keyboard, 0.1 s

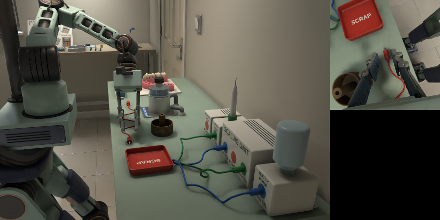R -120 392 898, 5 85 -52, -99 -1 -11, 32. Base. Camera 450, 0 35 94, 100 0 0

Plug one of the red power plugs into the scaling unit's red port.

> f2 z4
